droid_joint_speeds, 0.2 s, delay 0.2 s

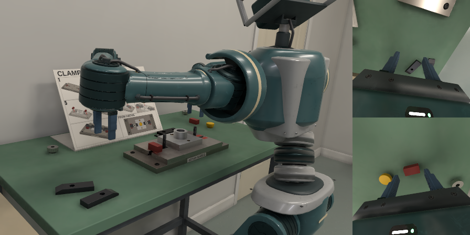R joints 94 41 -105 72 -83 79 -60, 562 -290 54, 0 0 -100, 100 0 0, 66. L joints 111 82 -106 121 -84 93 -52, 355 364 132, 0 -1 -100, -100 0 0, 60. Torso joints 380. Base. Camera -401 874 431, 66 -71 -26, -72 -69 7

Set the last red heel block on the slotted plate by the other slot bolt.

[0.00, -0.01, 0.00, -0.01, 0.01, 0.02, -0.02, 0.40, -0.03, 0.08, 0.03, -0.16, -0.03, 0.03, -0.23, 0.46, 0.000, 0.000, 0.000, 0.00]
